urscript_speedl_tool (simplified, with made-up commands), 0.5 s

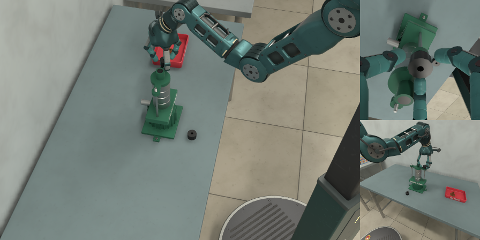R -52 1109 1101, 0 100 1, 95 0 -32, 44, tips 0 -30 152, 26 15 152, -27 15 152. Base. Camera 1363, 0 79 61, 100 0 0

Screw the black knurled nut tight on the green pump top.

speedl(in_tool([0.002, 0.002, -0.001, 0.00, -0.02, -1.74]), a=5)
rq_move(173)
set_thumb([0.000, 0.000, 0.000])
set_index([0.000, -0.001, 0.002])
set_middle([0.000, 0.000, 0.000])
set_base([0.000, 0.000, 0.000])
